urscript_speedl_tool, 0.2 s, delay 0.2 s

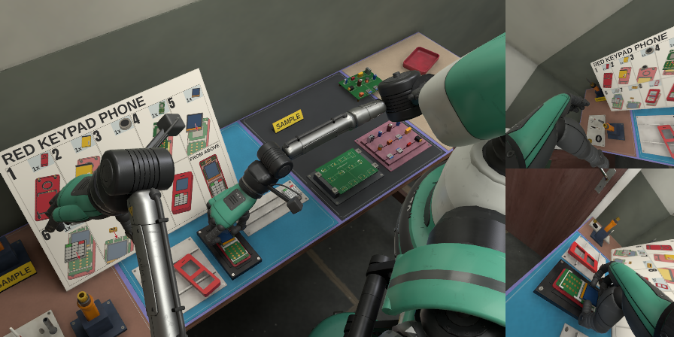R -48 935 598, -16 99 -1, -80 -14 -59, 17, tips 17 25 106, 17 68 108, 6 45 64, -10 42 58, -21 41 53. L -209 607 407, 0 100 1, 91 0 -41, 96, tips 15 12 123, 21 -106 124, 4 -106 125, -13 -107 122, -28 -104 102. Base. Camera 956, 1 76 65, 100 -2 0

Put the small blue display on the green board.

speedl(in_tool([0.004, -0.007, 0.003, 0.00, 0.32, 0.06]), a=5) # right
rq_move(252) # right
set_thumb([0.000, 0.000, 0.000]) # right
set_index([0.000, 0.000, 0.000]) # right
set_middle([0.000, 0.000, 0.000]) # right
set_ring([0.000, 0.000, 0.000]) # right
set_little([0.000, 0.000, 0.000]) # right
speedl(in_tool([0.000, 0.000, 0.000, 0.00, 0.00, 0.00]), a=5) # left
rq_move(0) # left
set_thumb([0.000, 0.000, 0.000]) # left
set_index([0.000, 0.000, 0.000]) # left
set_middle([0.000, 0.000, 0.000]) # left
set_ring([0.000, 0.000, 0.000]) # left
set_little([0.000, 0.000, 0.000]) # left
set_base([0.000, 0.000, 0.00])
